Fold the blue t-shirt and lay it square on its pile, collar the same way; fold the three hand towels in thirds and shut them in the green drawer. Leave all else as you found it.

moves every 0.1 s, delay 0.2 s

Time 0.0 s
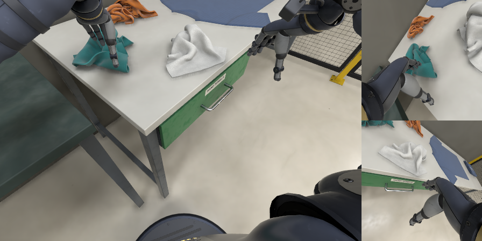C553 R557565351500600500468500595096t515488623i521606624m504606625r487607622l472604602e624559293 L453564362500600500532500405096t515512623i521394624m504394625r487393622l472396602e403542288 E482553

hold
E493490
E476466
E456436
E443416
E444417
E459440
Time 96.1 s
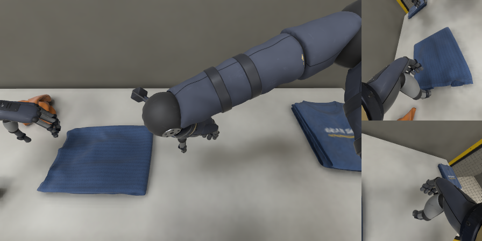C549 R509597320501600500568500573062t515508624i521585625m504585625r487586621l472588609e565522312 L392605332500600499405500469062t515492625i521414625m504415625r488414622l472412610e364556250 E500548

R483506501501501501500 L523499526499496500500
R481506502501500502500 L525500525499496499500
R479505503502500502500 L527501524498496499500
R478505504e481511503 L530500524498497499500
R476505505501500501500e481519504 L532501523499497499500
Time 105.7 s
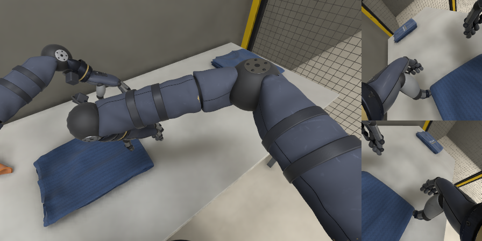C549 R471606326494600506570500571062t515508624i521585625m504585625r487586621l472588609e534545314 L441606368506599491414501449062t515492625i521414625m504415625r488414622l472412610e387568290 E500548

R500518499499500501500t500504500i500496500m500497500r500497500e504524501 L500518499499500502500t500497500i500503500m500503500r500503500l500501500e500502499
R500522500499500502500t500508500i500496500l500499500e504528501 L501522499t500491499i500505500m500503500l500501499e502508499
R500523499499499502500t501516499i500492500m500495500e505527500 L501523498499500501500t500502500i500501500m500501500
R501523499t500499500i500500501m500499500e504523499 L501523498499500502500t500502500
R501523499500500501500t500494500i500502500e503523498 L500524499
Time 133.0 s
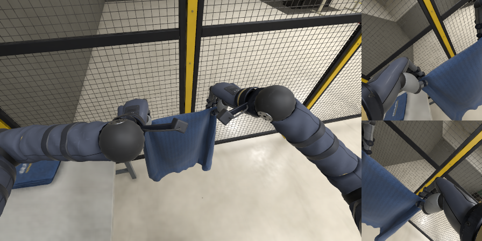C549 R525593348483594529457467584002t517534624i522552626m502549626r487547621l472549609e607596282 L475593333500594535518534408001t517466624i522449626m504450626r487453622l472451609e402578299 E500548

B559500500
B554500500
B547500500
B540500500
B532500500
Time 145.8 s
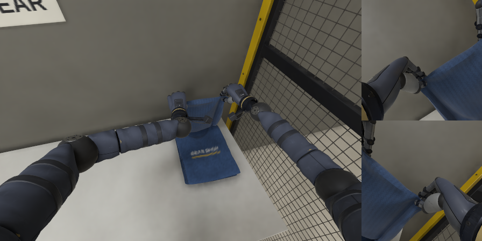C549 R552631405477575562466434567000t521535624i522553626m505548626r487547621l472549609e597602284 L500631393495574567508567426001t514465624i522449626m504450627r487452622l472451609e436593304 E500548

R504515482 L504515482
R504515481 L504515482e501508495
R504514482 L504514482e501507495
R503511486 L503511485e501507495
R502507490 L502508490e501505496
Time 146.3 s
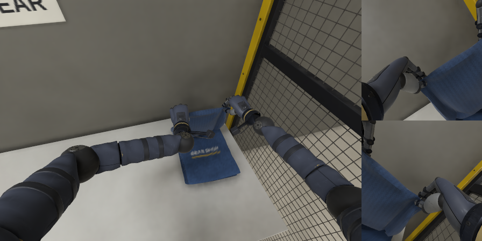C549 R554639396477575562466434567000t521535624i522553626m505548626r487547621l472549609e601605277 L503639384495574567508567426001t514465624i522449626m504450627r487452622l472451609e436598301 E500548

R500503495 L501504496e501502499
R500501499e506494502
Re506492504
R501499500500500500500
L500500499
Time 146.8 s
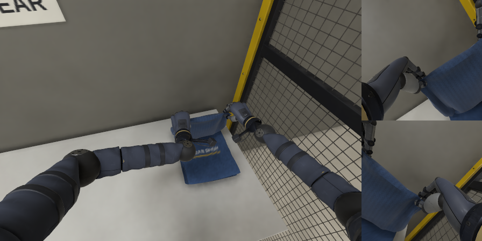C549 R555642392477575562466434567000t521535624i522553626m505548626r487547621l472549609e605604275 L504642380495574567508567426001t514465624i522449626m504450627r487452622l472451609e436600300 E500548

hold
hold
hold
R500500500
Re504494503
hold
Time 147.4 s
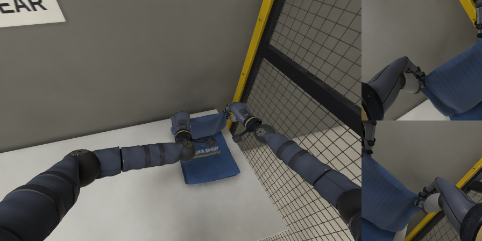C549 R555642392477575562466434567000t521535624i522553626m505548626r487547621l472549609e605604275 L504642380495574567508567426001t514465624i522449626m504450627r487452622l472451609e436600300 E500548

hold
hold
hold
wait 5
R501503496 L500503495
R502507491 L501507490
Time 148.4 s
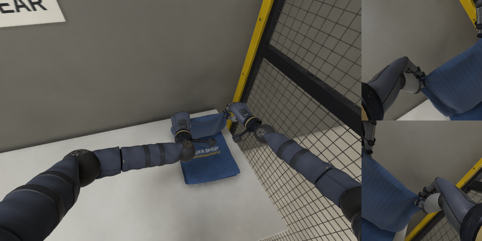C549 R555642392477575562466434567000t521535624i522553626m505548626r487547621l472549609e606602276 L504642380495574567508567426001t514465624i522449626m504450627r487452622l472451609e436600300 E500548

R503510486 L503511486500499499500
R504512483 L504512483
R505514481 L504514482
R504515482 L504514482
R504515483 L503515482
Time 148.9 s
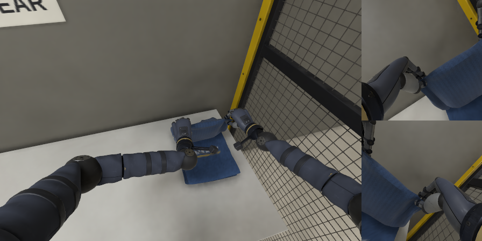C549 R556648385477575562466434567000t521535624i522553626m505548626r487547621l472549609e609602273 L505648373495574567509567426001t514465624i522449626m504450627r487452622l472451609e437603297 E500548

R503515482 L504515482e504507494
R504514483 L504515482
R504515483 L504514483
R504515482 L504515482
R504515482 L504516482
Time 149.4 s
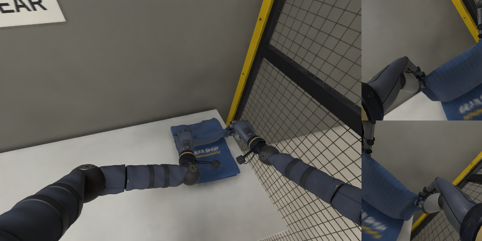C549 R559656376477575562466434567000t521535624i522553626m505548626r487547621l472549609e613602268 L508656364495574567509567426001t514465624i522449626m504450627r487452622l472451609e439608293 E500548

R504516483 L503516483
R504516483 L503516483
R504516483 L504516483
R504516484 L504516483e508506493
R504516484 L504516484
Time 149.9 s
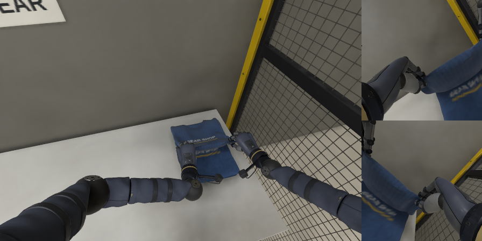C549 R561665366477575562466434567000t521535624i522553626m505548626r487547621l472549609e614602263 L510665354495574567509567426001t514465624i522449626m504450627r487452622l472451609e441613288 E500548

R504516484 L503516485
R504517484 L504517484
R503518484 L504517484
R503518485e499502499 L503517484
R503517486e498502500 L503517485
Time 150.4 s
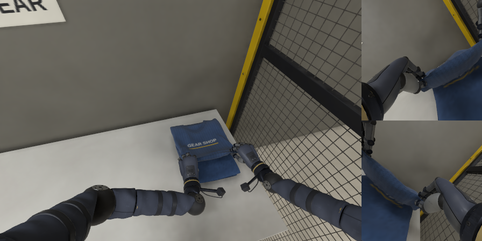C549 R563674358477575562466434567000t521535624i522553626m505548626r487547621l472549609e615604260 L512674346495574567509567426001t514465624i522449626m504450627r487452622l472451609e446617283 E500548

R503513490 L502514489
R501510492 L501509493
R501505495 L501505496
hold
hold
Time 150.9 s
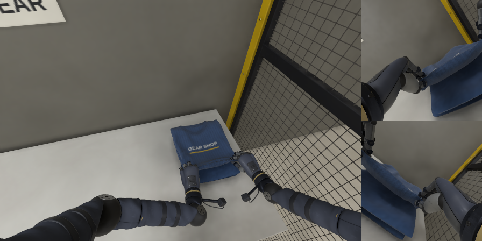C549 R564682352477575562466434567000t521535624i522553626m505548626r487547621l472549609e613606259 L513681340495574567509567426001t514465624i522449626m504450627r487452622l472451609e450620278 E500548

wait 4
R501502498 L500503497
R502506495 L501506494
R503510492501499500500 L502509491
R503511490 L503511490501500501500e507507486
R503511490 L503512489e508510481
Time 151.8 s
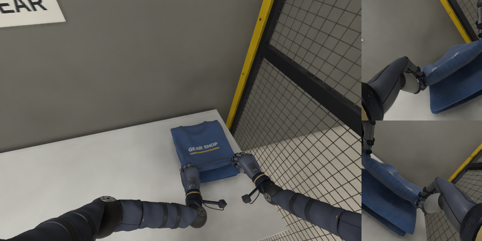C549 R565683351477575562466434567000t521535624i522553626m505548626r487547621l472549609e613606258 L514683338495574567509567426001t514465624i522449626m504450627r487452622l472451609e451621276 E500548

R504512489501500500500 L502511488e508509480
R503512488 L502511488501500500500e509507481
R503511488501500501500 L502511488502500500500e510506483
R503508491 L502509490e508505488
R502506494501500500500 L501506493
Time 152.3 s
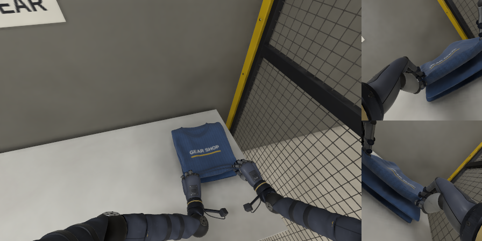C549 R567690345476574563466433566000t521535624i522553626m505548626r487547621l472549609e611609257 L515690332494573568508568427001t514465624i522449626m504450627r487452622l472451609e457626266 E500548

R501503497
hold
hold
hold
R500500499
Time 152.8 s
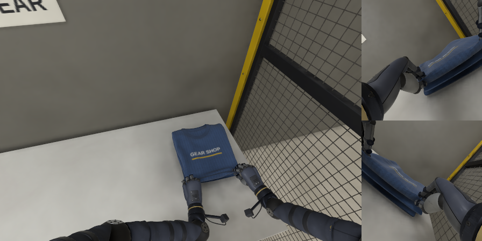C549 R567692342475573564466432565000t521535624i522553626m505548626r487547621l472549609e610610256 L516692330494573569508569428001t514465624i522449626m504450627r487452622l472451609e458626264 E500548

hold
Ri496473487 L500500499i496525487r500501499
R500499497500501500500t498528487i497482492m500496496r500506501l499505501 L500500497t504471487i498516493m501506495r500495500l498495501
R501498493t495505497i499503498m499513499r499515501l498517501 L501499495t502494497i499495499m500488500r499482502l498483502
R503498489498501499500t494486500i499518500m499526502r500524501l499523501 L503498490499500500500t501513500i501482500m500481499r500474501l499475501
R504497487497500499500t493482500i499521499m499521500r500518500l501521499 L504497486497500500500t502518501i503477500m500479499r500482500l501479499
R504496485496500499500t496480501i498520498m500516499r501509499 L504495485496500499500t500521501i503479498m501484498r502492498l502489499
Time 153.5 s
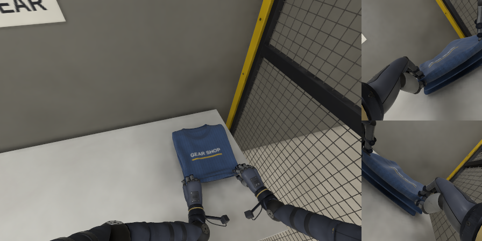C549 R568691340476573564467432566005t520536623i523557626m504556625r487557622l470559611e611609255 L516692328494573568508569428005t514464623i518445626m504443626r486441623l470440611e458626263 E500548

R504495485495500499500t499491500i499509499m500506498r501507499l502507499 L503494485495500499500t500510500i501490499m500492499r501496498l502494499
R503493486495500499500t500498501i499502500 L502494486495500499500t500502500i500498500m500498500
R503492487495500499500 L502493487495500499500i499502501
R503491491495500499500t500501500i500498500m500499500 L500492490495500499500t500498500
R502491494494500499500 L499491492494500498500
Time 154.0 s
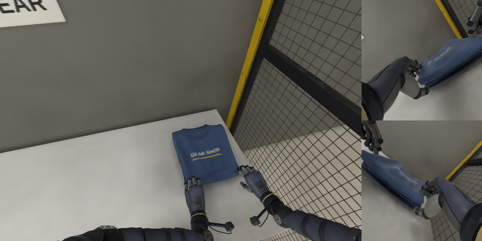C549 R570689332478579557466439571044t515517624i521576625m504576625r488575621l472578609e617604249 L518689320496578562509562422044t515483624i521423625m504424625r488425621l473423609e453628261 E500548

R500491496494500499500 L498490495494500498500
R499490496494500498500 L498490496494500499500
R499489497494500498500 L496489497494500499500
R497487498494500499500 L496487497494500498500e487498505
R497486497493500499500 L495487497494500498500
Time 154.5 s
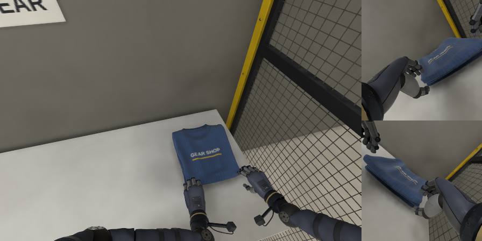C549 R571684329481586548464448578042t515518624i521575625m504575625r488575621l473578609e623598245 L517684316498585553511553416042t515482624i521425626m504425625r488425621l473422609e446628261 E500548

R496486497493500499500e508488499 L495486497494500499500
R495485498494500499500e508487503 L493485498494500499500
R494484499494499498500 L493485499494500498500
R495488499495499499500 L495488499495500499500
R497491500497500499500 L496491499496500500500
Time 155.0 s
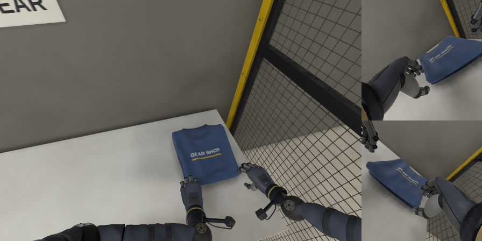C548 R569677327483591537463459583042t515518624i521575625m504575625r488575621l473578609e627592244 L514677314500591542512542410042t515482624i521425626m504425625r488425621l473422609e439627263 E500548

R499495499 L498495499
R500498500499500500500
hold
hold
hold
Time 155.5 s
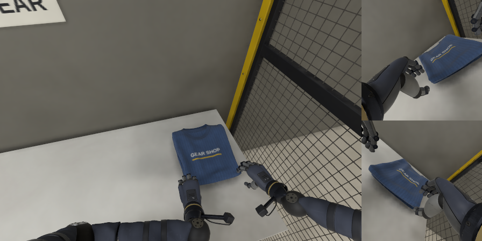C548 R567673327483593533462463585042t515518624i521575625m504575625r488576621l473578609e630588247 L513673314501592538512538408042t515482624i521425626m504425625r488425621l473422609e436627263 E500548

B498500506
B496500516
B492500529
B489500541
R498499499 L498500499500499499500 B486499551
B484499560
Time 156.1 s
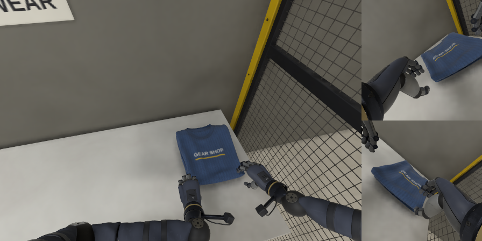C549 R567674327483593533462463585042t515518624i521575625m504575625r488576621l473578609e629588246 L513673314501592538512538408042t515482624i521425626m504425625r488425621l473422609e435627262 E500548

L499500500500500500500 B482499566
R499500500 B480499571
L500499500 B479499575
L499499499 B479498577
B480498576
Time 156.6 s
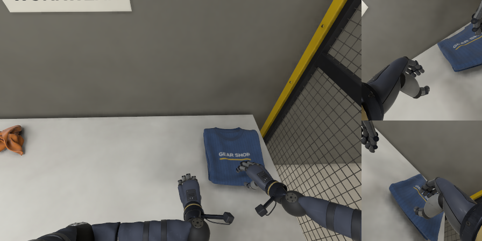C549 R567673327483593533462463585042t515518624i521575625m504575625r488576621l473578609e630588247 L513674314501593538513537408042t515482624i521425626m504425625r488425621l473422609e436627262 E500548

B481498571
B482499565
B483499559
B486499551
R501500500 L501500500 B489499541
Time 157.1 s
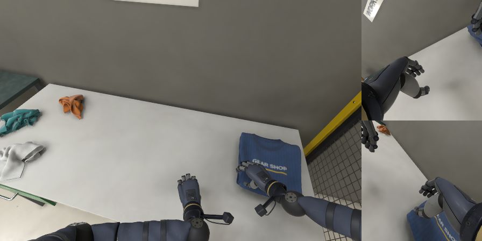C549 R567673327484593533462463585042t515518624i521575625m504575625r488576621l473578609e630588247 L513673314501593538513537408042t515482624i521425626m504425625r488425621l473422609e436627263 E500548

R501500500 B492499529
B495500518
B498500507
R502500500 L502500500 B500500506
R501500500 B500500513
